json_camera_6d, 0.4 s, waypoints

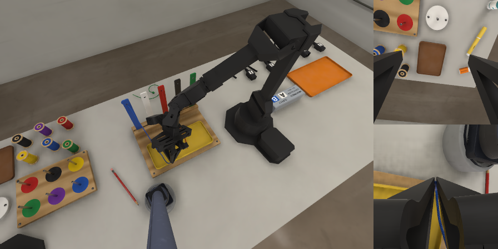R -53 121 588, -11 88 46, -63 30 -72, 2. L -646 112 316, 0 52 85, -83 47 -29, 66. Camera 651, 0 -50 -87
{"right": {"position": [-0.053, 0.121, 0.588], "rotation": [0.770, 0.372, -0.518, -0.628, 0.297, -0.719], "gripper": 0.002}, "left": {"position": [-0.646, 0.112, 0.316], "rotation": [0.557, 0.709, -0.434, -0.831, 0.474, -0.292], "gripper": 0.066}}

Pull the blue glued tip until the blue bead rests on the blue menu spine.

{"right": {"position": [-0.047, 0.139, 0.607], "rotation": [0.773, 0.339, -0.535, -0.626, 0.273, -0.731], "gripper": 0.000}, "left": {"position": [-0.646, 0.112, 0.316], "rotation": [0.557, 0.708, -0.434, -0.830, 0.476, -0.290], "gripper": 0.066}}
